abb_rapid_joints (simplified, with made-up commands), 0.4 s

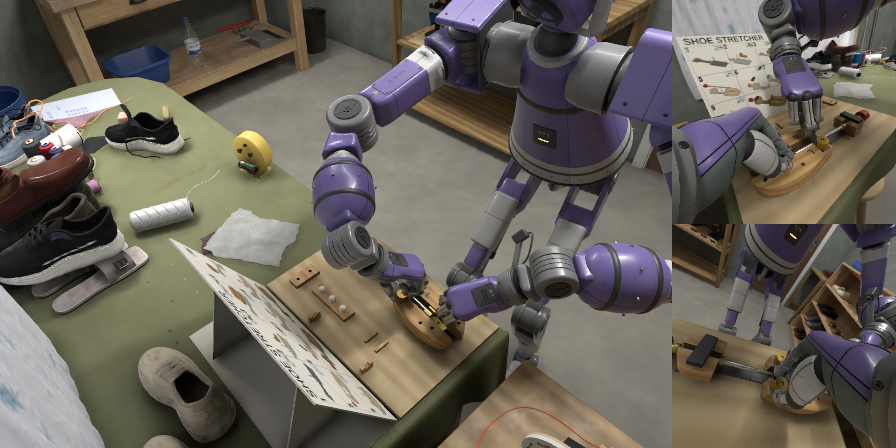R joints 105 20 -90 63 116 -90 -109, 487 -53 800, -3 2 -100, -86 51 3, 17, tips 15 30 125, 24 61 126, 6 62 126, -10 40 66. L joints 56 45 -47 116 55 -45 30, 458 35 801, -11 -48 -87, -88 45 -14, 0, tips 15 -42 124, 22 -51 126, 4 -50 125, -11 -45 118. Torso joints 373. Base. Camera 1008 325 1595, -50 -53 -68, -67 74 -8
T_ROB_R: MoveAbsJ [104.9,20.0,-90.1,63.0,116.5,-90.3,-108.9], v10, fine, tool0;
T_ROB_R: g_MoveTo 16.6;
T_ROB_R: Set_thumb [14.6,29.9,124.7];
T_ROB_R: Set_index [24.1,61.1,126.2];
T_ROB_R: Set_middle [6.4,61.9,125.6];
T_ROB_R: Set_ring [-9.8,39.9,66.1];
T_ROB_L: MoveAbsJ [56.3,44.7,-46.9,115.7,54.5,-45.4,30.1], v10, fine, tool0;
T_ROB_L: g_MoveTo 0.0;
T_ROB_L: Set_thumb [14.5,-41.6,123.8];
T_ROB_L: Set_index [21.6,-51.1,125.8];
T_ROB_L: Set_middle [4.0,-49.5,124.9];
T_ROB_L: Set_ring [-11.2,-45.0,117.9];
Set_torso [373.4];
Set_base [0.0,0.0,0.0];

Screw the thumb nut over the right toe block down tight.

T_ROB_R: MoveAbsJ [103.5,26.7,-88.4,71.7,116.6,-79.3,-93.5], v100, fine, tool0;
T_ROB_R: g_MoveTo 0.0;
T_ROB_R: Set_thumb [16.1,46.1,119.4];
T_ROB_R: Set_index [22.3,51.1,123.0];
T_ROB_R: Set_middle [5.6,54.7,122.7];
T_ROB_R: Set_ring [-9.8,40.4,64.1];
T_ROB_L: MoveAbsJ [55.9,44.6,-47.2,115.0,54.9,-45.0,29.6], v20, fine, tool0;
T_ROB_L: Set_thumb [14.6,-44.6,122.8];
T_ROB_L: Set_index [20.7,-47.4,124.5];
T_ROB_L: Set_middle [3.9,-49.8,124.4];
T_ROB_L: Set_ring [-12.2,-51.6,121.7];
